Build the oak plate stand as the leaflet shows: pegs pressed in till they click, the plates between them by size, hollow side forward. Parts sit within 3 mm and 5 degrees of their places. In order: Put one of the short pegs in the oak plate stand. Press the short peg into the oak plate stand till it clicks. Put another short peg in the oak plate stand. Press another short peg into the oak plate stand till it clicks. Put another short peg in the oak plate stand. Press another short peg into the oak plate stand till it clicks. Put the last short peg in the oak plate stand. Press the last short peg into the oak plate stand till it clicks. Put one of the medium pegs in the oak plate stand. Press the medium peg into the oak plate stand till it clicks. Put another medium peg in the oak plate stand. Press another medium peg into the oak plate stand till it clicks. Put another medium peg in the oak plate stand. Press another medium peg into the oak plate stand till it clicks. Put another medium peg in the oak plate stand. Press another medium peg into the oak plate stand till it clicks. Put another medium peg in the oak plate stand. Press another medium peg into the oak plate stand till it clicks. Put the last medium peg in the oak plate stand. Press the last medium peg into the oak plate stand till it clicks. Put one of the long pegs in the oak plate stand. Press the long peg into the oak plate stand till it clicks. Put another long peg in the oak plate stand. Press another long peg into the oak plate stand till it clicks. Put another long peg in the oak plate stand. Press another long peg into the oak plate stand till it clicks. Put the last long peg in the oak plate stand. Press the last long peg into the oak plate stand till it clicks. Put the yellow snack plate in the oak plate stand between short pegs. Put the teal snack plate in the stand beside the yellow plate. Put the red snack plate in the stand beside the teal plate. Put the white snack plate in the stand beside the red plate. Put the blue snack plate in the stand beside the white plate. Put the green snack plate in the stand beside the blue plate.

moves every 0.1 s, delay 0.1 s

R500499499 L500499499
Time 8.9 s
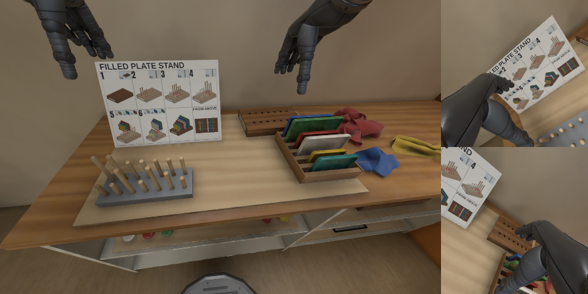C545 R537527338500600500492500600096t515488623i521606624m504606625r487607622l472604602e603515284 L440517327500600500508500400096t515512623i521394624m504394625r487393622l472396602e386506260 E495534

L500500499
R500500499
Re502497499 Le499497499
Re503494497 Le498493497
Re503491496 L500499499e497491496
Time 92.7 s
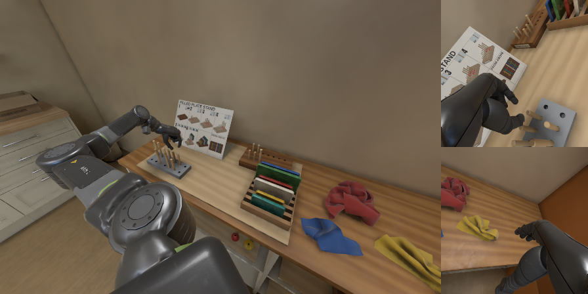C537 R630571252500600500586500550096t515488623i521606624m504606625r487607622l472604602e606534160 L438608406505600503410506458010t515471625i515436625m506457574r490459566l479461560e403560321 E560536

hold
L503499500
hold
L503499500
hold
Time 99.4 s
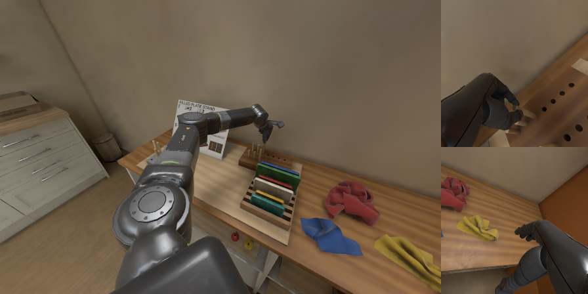C537 R630572252500600500586500550096t515488623i521606624m504606625r487607622l472604602e605534160 L559613422503600503436505423000t515464625i516442625m507455563r490457556l478458551e474558361 E560536

hold
hold
L500500498
L500501499t502489496i502510496
Lt501496499i501503499
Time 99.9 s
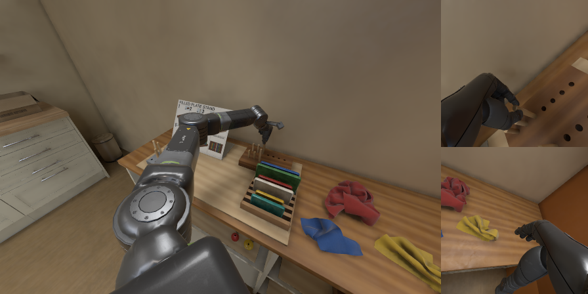C537 R630572252500600500586500550096t515488623i521606624m504606625r487607622l472604602e605534160 L559613422504600504436505423000t515464624i516442625m507455563r490457556l478458551e474558361 E560536

L499500499t500501500i500499500
Lt500502500
Lt500502500i500499500
Lt500502500i499498500
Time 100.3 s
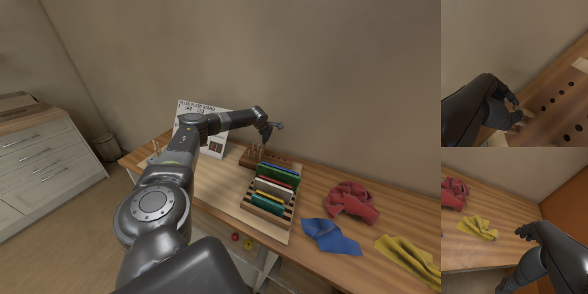C537 R630572252500600500586500550096t515488623i521606624m504606625r487607622l472604602e605534160 L559614422503600503436505423003t515466625i516440625m507455563r490457556l478458551e474559361 E560536

Lt500506500i499495500m500500502r500501501l500501501
Lt500505500r500503503l500500503
Li500498500m500501507r500502506l501502505
Lt500501500m500501504r500500505l500501503
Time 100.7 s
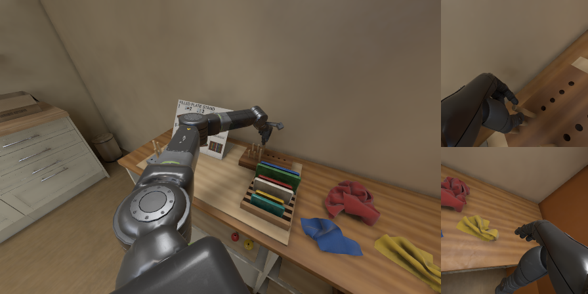C537 R630572252500600500586500550096t515488623i521606624m504606625r487607622l472604602e605534160 L559614422503600503436505423010t515471625i515436625m507455565r490460558l478459553e474559361 E560536

L500497498m499501507r500500503l501502505
L500488498m499500505r500500502
L500479499m500500505r500500502
L501477500499500500500r500500502l500500502
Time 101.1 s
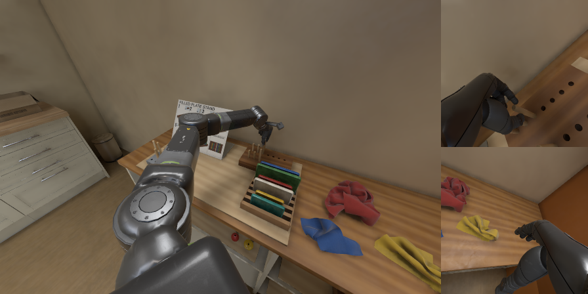C537 R630572252500600500586500550096t515488623i521606624m504606625r487607622l472604602e605534160 L559612422503600503436505423010t515471625i516436625m506457572r490460563l479461558e474558361 E560536

L502484502498500502500r500500502l500500501
L505492505497501503500r500500502
L508497509498501503500
L507502507499500502500
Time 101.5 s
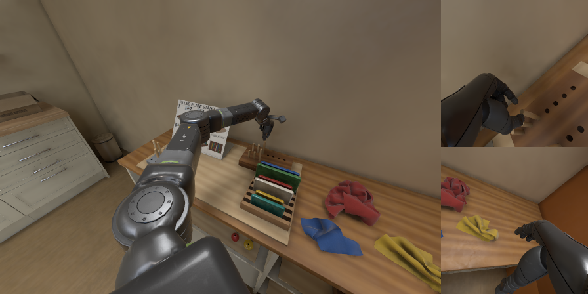C537 R630571252500600500586500550096t515488623i521606624m504606625r487607622l472604602e605534160 L560607424501600501436501424010t515471625i516436625m507457574r490460565l478461560e479557361 E560536

L504504504
L500508500
L498510499
L497513498
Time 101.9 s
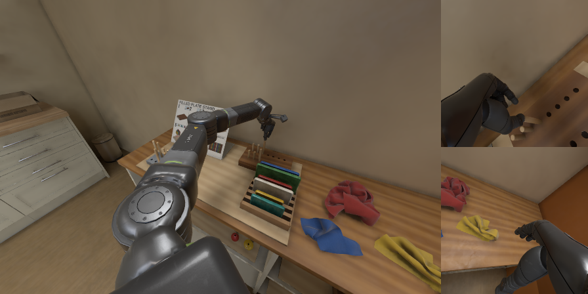C537 R630572252500600500586500550096t515488623i521606624m504606625r487607622l472604602e605534160 L561610425500600500436500423010t515471624i516436625m507457574r490460566l478461560e482558361 E560536

L496516498
L497514498
L496513499
L497510500
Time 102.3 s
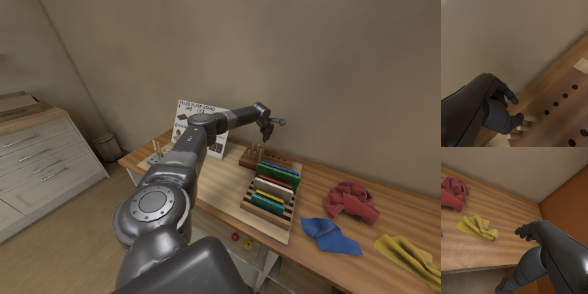C537 R630572252500600500586500550096t515488623i521606624m504606625r487607622l472604602e605534161 L561613425500600500436500423008t515469624i516436625m507457574r490460566l479461560e481559362 E560536

hold
Lt501504501
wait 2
L496500500t500505502
L491491499
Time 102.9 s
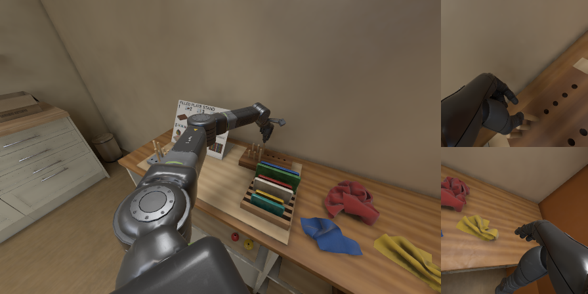C537 R630572252500600500586500550096t515488623i521606624m504606625r487607622l472604602e605534161 L560612425499600500436500423009t516470624i516436625m507457574r490460566l479461560e481559362 E560536

L475484498500501500500t500505502
L457481494501503499500t500501500e452489502
L442485492501504499500t500498499
L437491490500504499500
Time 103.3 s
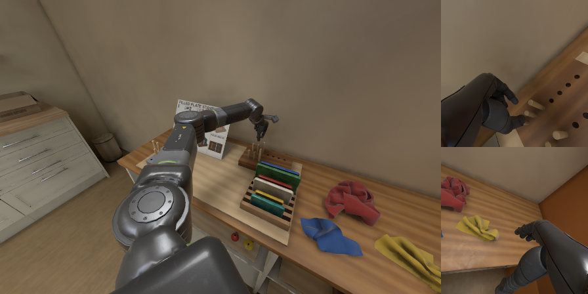C537 R629571252500600500586500550096t515488623i521606624m504606625r487607622l472604602e605534160 L546607423500600501434501425011t515472625i516436625m507457574r490460566l479461560e464555361 E560536

L437493491500503499500
L439495491500503499500
L440495492500504499500
L438495491500504500500
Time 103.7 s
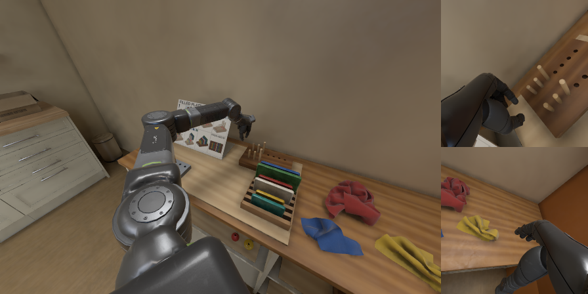C537 R630571252500600500586500550096t515488623i521606624m504606625r487607622l472604602e605534160 L520605420502600501430502429010t515471624i516436625m507457574r490460566l479461560e442554356 E560536

L438495491500504500500
L438495491500504500500
L438496492500504499500
L439495492500504499500
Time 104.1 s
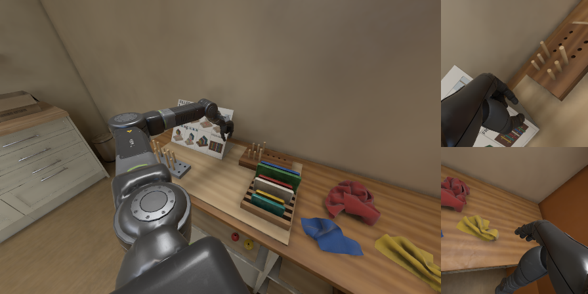C537 R630571252500600500586500550096t515488623i521606624m504606625r487607622l472604602e606534160 L499604418502600502427503432010t515471624i516436625m507457574r490460566l479461560e425551346 E560536

L438496492500503500500e465499471
L439495492500503500500
L439495492501503499500
L438495492501504499500
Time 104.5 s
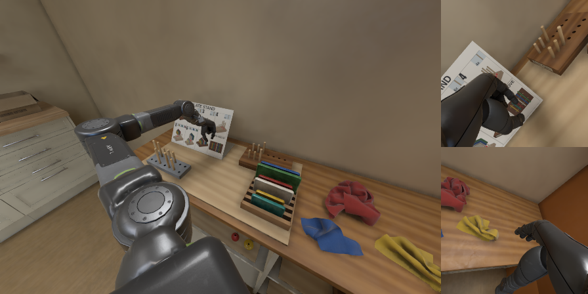C537 R630571252500600500586500550096t515488623i521606624m504606625r487607622l472604602e606534160 L476603415503600503424504435010t515471624i516436625m507457574r490460566l479461560e413551335 E560536

L438496491500504500500
L439496492500504500500
L440496492500504500500
L440496493500504500500
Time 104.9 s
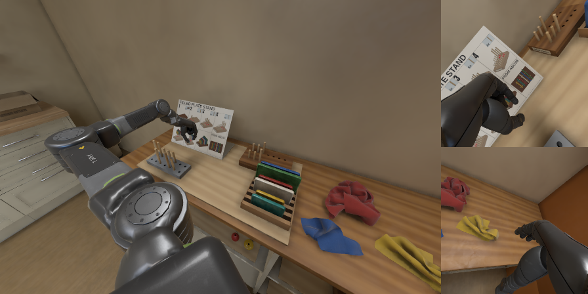C537 R630571252500600500586500550096t515488623i521606624m504606625r487607622l472604602e606534160 L452602412504600503421505439010t515471624i516436625m507457574r490460566l479461560e405553325 E560536

L442500493500504500500
L446506493501503500500
L464514495
L482519497500501500500
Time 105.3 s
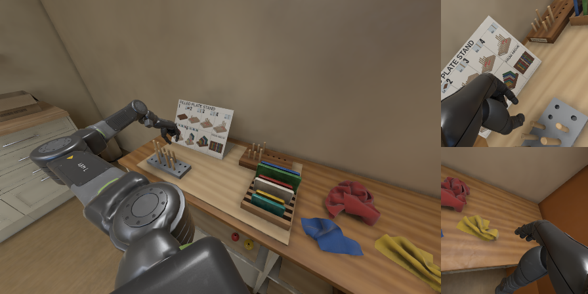C537 R630571252500600500586500550096t515488623i521606624m504606625r487607622l472604602e606534160 L432604410505600504419506442010t515471624i516436625m507457574r490460566l479461560e402557320 E560536

L496515499
hold
hold
hold
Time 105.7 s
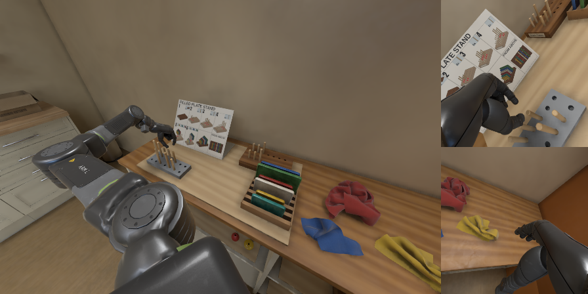C537 R630571252500600500586500550096t515488623i521606624m504606625r487607622l472604602e606534160 L430608410505600503418506443010t515471624i516436625m507457574r490460566l479461560e402558320 E560536

hold
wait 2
L503499500
hold
L503499500
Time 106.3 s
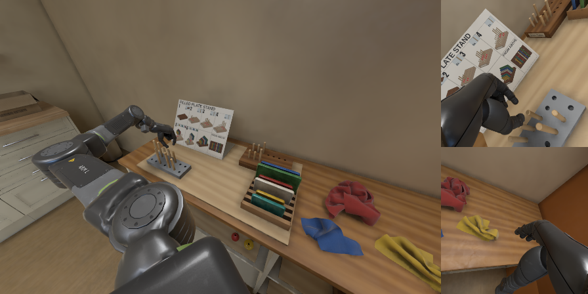C537 R630571252500600500586500550096t515488623i521606624m504606625r487607622l472604602e606534160 L430608410505600503418506443010t515471624i516436625m507457574r490460566l479461560e402558321 E560536

hold
hold
L502507500
L502515501
L502523501
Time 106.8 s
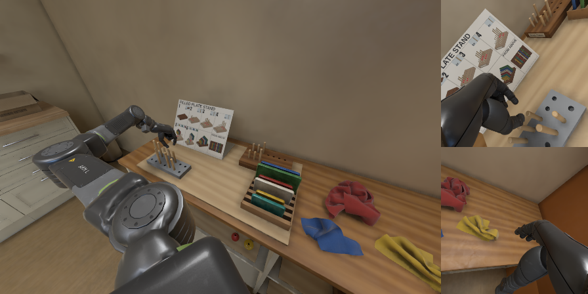C537 R630571252500600500586500550096t515488623i521606624m504606625r487607622l472604602e606534160 L431610410505600503418506443010t515471624i516436625m507457574r490460566l479461560e403559321 E560536

L502527500
L502524499
L501518499t500497500i500503500
L501509500t500495500i500505500
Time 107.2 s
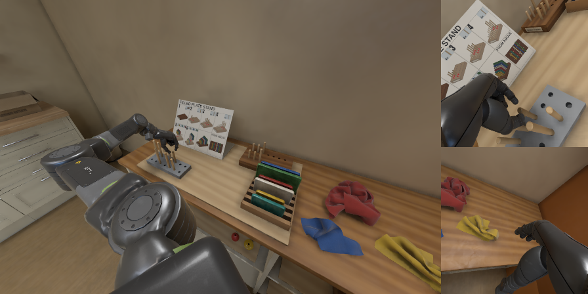C537 R630571252500600500586500550096t515488623i521606624m504606625r487607622l472604602e606534160 L431619410505600503418506443010t515471624i516436625m507457574r490460566l479461560e403563321 E560536

L501504500i500505500
Lt500495500i501505500
Lt500496500i501505500
L501499499t500499500i500501500
